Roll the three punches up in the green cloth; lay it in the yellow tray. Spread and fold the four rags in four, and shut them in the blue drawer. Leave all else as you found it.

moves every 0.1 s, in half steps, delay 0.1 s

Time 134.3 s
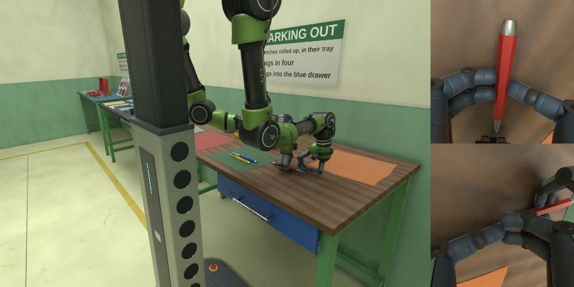C519 R596619493459587528426450545000t500493627i512506631m488506631e534557435 L580623506500600500555501583009t500513628i512487630m488487630e487554512

R475480474501472472500t500493501i500506500m500507500 L497486500
R473482473501470469500t500492501i500508500m500508500 L497482500
R470484473501468469500t500496501 L497478500
R470486473500468467500t500494501i500507500m500506500 L490474505499502499500
R470486473499468469500 L482470511496506496500
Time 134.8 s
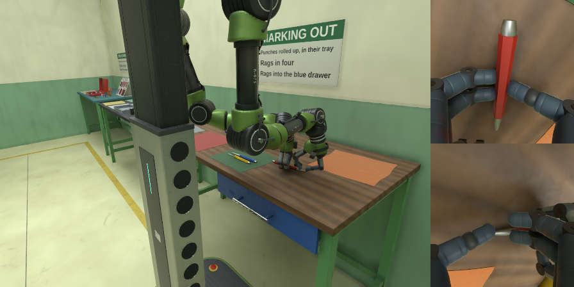C519 R592615488472593522411466529017t500482629i512516631m488517631e523557426 L580621506500600500556500583009t500513628i512488630m488487630e487554512

R470486473497468470500t500495500i500505499m500505499 L464468522493512493500t500489494i500510494m500511494
R472486474497470473500 L448468531490518491500
R475488480498476479500t500497500i500503500m500503500 L446472532490520491500
R481490485498482485500i500502500 L453476528491518492500
R488494492498490490500 L470484518
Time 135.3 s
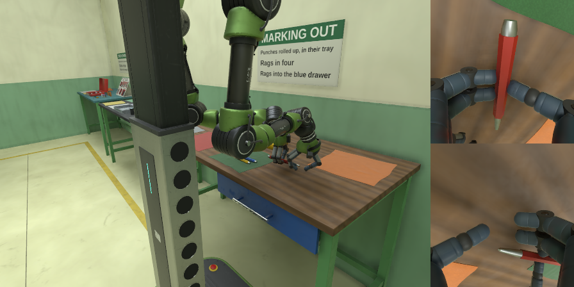C519 R587613483485597517402483510028t500477629i512522631m488522630e513555417 L573615510504600494563502577009t500513628i512488630m488487630e473557517

hold
L494496503499502499500
hold
hold
hold
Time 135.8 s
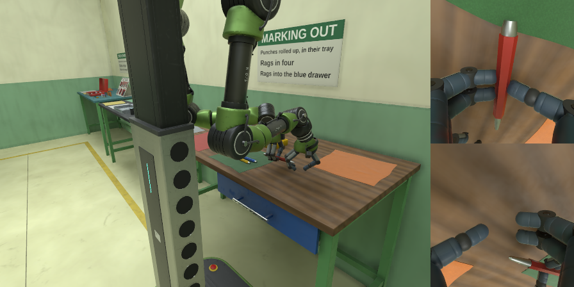C519 R586613482488598516401486507029t500476630i512523631m488522631e513555416 L570614512506600492566502575009t500513628i512488630m488487630e470557517

hold
R499488499e500490500 L497488500e499490501
R499472499e500472500 L497472500e499474501
R499452499e500456500 L499452499e500456500
R497440500e499446499 L499440499e500446500
R497436500e499442499 L499436499e500444500
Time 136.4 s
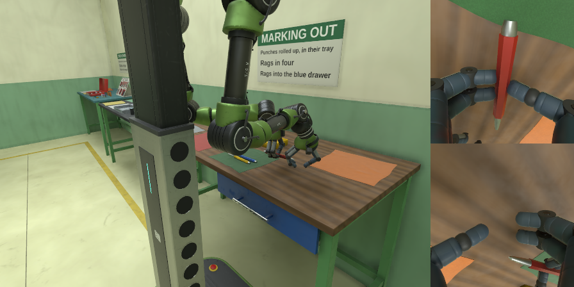C519 R586607482488598516401487507029t500476630i512523631m488522631e512549416 L570608512506600492566502575009t500513628i512488630m488487630e470552517

R497442500e500442500 L497442500e500442500
R497458500e500450500 L497456500e500452500
hold
hold
hold
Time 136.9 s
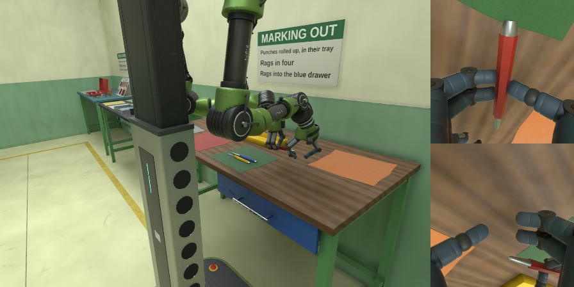C519 R586599482488598516401486507029t500476630i512523631m488522631e513541416 L570600512506600492566502575009t500513628i512488630m488487630e470543517

hold
hold
B498508500
B495522500
B492538501
B490548501
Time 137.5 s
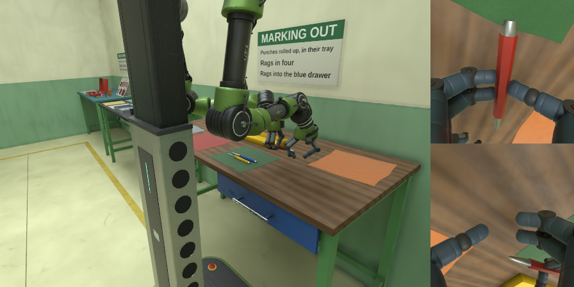C519 R583600485487598516401486507029t500476630i512523631m488522631e506541421 L567600515505600493566502575009t500513628i512488630m488487630e463543523

B490552501
B490549501
B492539501
B495523500
R511502488
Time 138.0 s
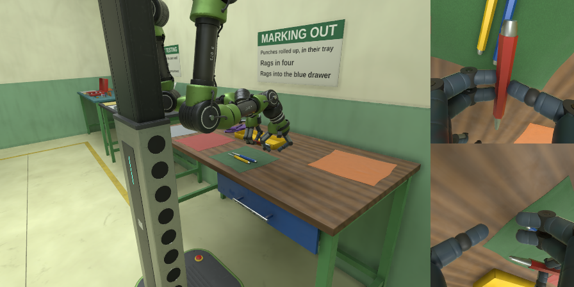C519 R561598504488598515401487507029t500476630i512523631m488522631e489541437 L545600534506599491566502575009t500513628i512488630m488487630e446543538

hold
hold
hold
hold
hold
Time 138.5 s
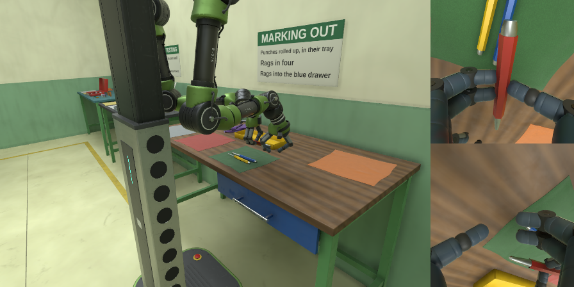C519 R564599502487598516401486507029t500476630i512523631m488522631e489541436 L548600532505600492566502575009t500513628i512488630m488487630e446543537

hold
hold
hold
hold
hold
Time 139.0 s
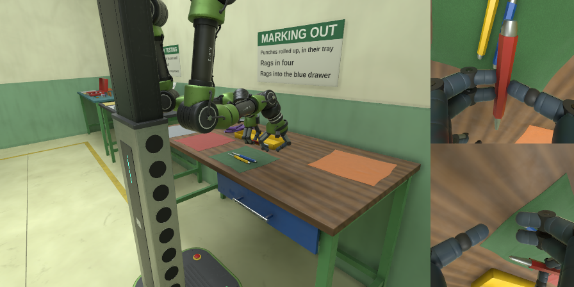C519 R563599503488598515401486507029t500476630i512523631m488522631e489541436 L546600533506600492566502575009t500513628i512488630m488487630e446543538

hold
hold
hold
Rt500495504i500504504m500505504
Rt500481514i500518513m500518513
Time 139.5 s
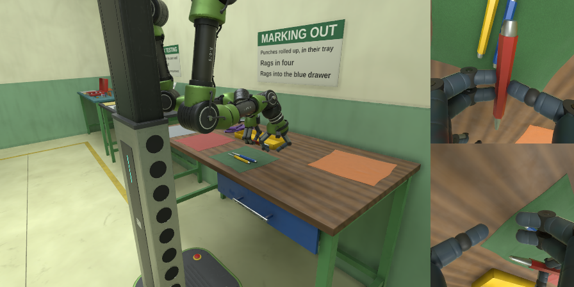C519 R563599503488598516401486507029t500476630i512523631m488523631e489541436 L546600533506600492566502575009t500513628i512488630m488487630e446543538

Rt500463517i500536517m500537517
Rt500458512i500540512m500540512
Ri500533503m500533503
Ri500518499
Rt500493498i500509498m500509498
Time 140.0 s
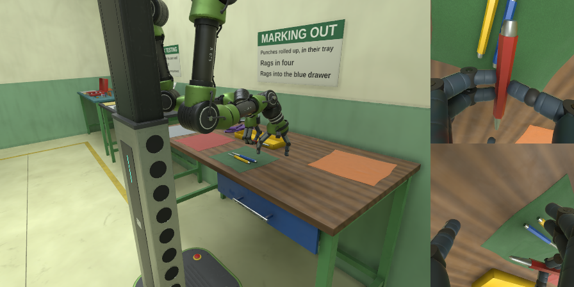C519 R563599503488598516401486507121t500430647i512568647m488568648e489541436 L546600533506600492566502575009t500513628i512488630m488487630e446543538

Ri500504499
Rt500500499i500498500m500499500
R494500500499496499500t500502501i500497501m500497501 L496500502
R489502500500492497500t500501500i500498500m500498500 L490504505500502500500
R479504500497484494500t500504500i500495500m500495500 L481512512500506500500
R469508499497476492500t500506500i500493500m500493500 L472518518501510499500
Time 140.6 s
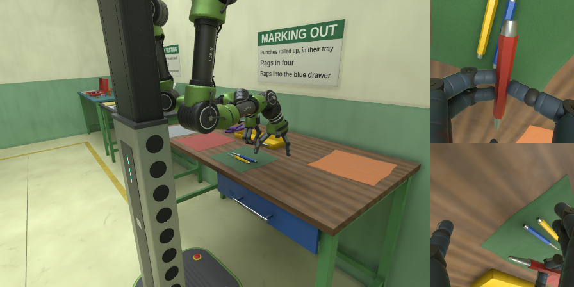C519 R562599503488598515401487505126t500428646i512571647m488571647e489541435 L546601533506600492566502575009t500513628i512488630m488487630e445544538

R462510500494468489500t500511500i500489500m500489500 L466524523500512497500
R456512501495464487500t500510500i500489500m500489500 L461528524500514497500
R453512501492462488500t500510499i500489499m500489499 L459530527500514497500
R452514502494462489500t500510499i500489499m500489499 L459530527500514497500
R455514502492460490500t500510500i500488500m500489500 L459530527500514497500
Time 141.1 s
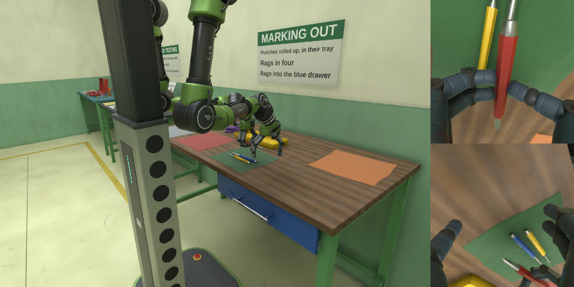C519 R555602503493599509402494483096t500442646i512555647m488555647e486539428 L539606538506599492572501569009t500513628i512488630m488487630e436544539

R455514502492460490500t500511500i500487500m500487500 L460530529500514497500
R456514501492462490500t500512500i500487500m500487500 L460530529501516499500
R456512501492464490500t500511500i500488500m500488500 L462528527501514499500
R462510500493470493500t500512500i500488500m500488500 L467522521501512499500
R470508500494476495500t500512500i500488500m500488500 L475518515501508499500
